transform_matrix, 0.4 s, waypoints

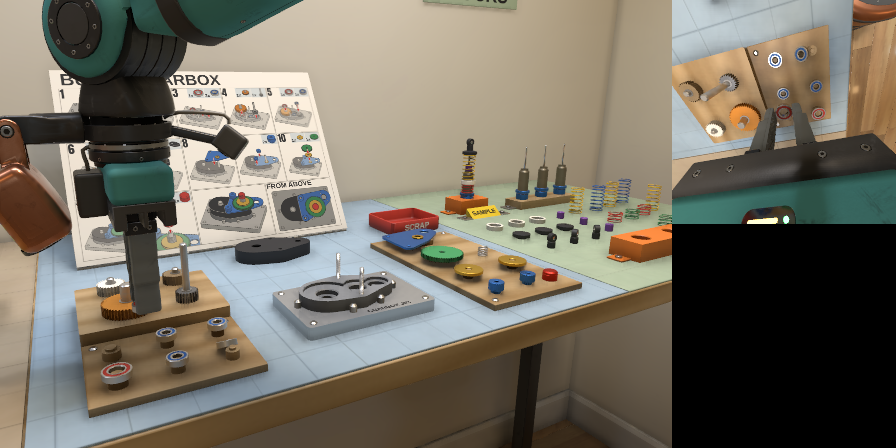R 552 196 863, 0 0 -100, -94 35 0, 23. Camera 132 411 1044, 64 -73 -26, -75 -66 0
matrix: -0.353 -0.936 0.002 0.552 -0.936 0.353 0.001 0.196 -0.001 -0.001 -1.000 0.863; gripper: 0.023

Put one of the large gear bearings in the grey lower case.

matrix: -0.353 -0.935 0.002 0.511 -0.935 0.353 0.000 0.074 0.000 -0.002 -1.000 0.863; gripper: 0.021
